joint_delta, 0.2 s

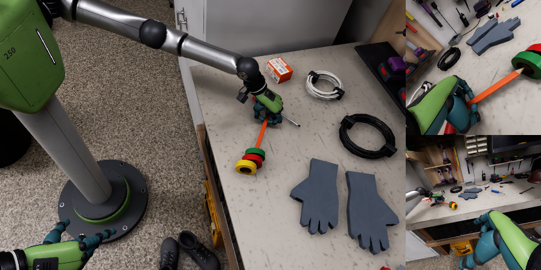R joints 17 58 17 101 98 -84 23, 480 -379 223, -6 70 -71, 100 9 0, 62, tips 15 -6 124, 15 99 126, 6 44 74, -10 40 66, -22 39 60. L joints 72 8 -48 27 46 -52 8, 813 169 21, 0 -6 -100, -100 10 0, 3, tips 17 -34 106, 18 -58 108, 6 -45 63, -10 -43 56, -22 -42 51. Camera 763 -487 864, -15 53 -83, 96 28 1

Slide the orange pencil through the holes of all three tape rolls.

Rt500500500i500500500m500500501r500500501l500500500 L497493496510489497519497t500493496i501507496m500500500r500500500l501500500
